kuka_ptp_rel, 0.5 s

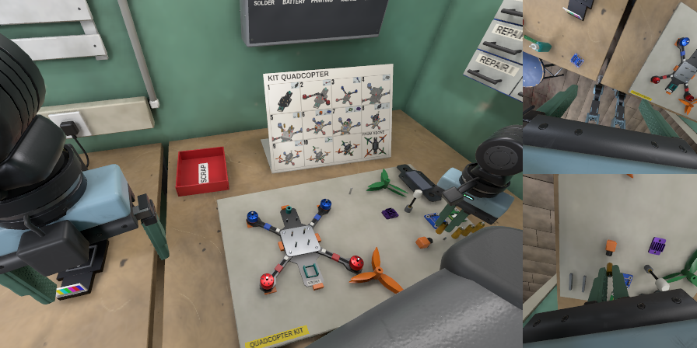R joints 91 105 -88 115 87 -72 -93, 291 -555 903, 0 0 -100, 97 24 0, 11. L joints 109 22 -65 119 -80 112 -82, 359 68 1097, 0 0 -100, 0 -100 0, 110. Torso joints 449. Base. Head -25 43. Camera 163 -35 1369, 66 -31 -68, -42 -91 0

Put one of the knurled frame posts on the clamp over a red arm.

R: PTP_REL {A1 -1.92, A2 -11.80, A3 6.22, A4 9.72, A5 -3.94, A6 -6.38, A7 -25.96}
R: GRIP(0.5)
L: PTP_REL {A1 0.02, A2 -0.02, A3 0.00, A4 0.03, A5 0.02, A6 0.00, A7 0.05}
